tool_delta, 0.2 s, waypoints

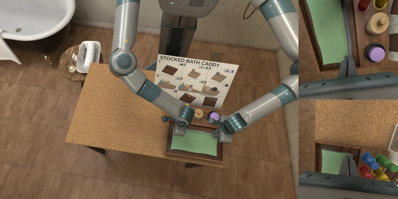R 168 1010 241, 1 100 0, 16 0 99, 5. L 382 1009 206, 0 100 -1, 16 0 99, 4. Base. Camera 1858, 1 92 38, 100 -2 0

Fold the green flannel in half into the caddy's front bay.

R500501501500500500499 L500502501500500500496 B500500500
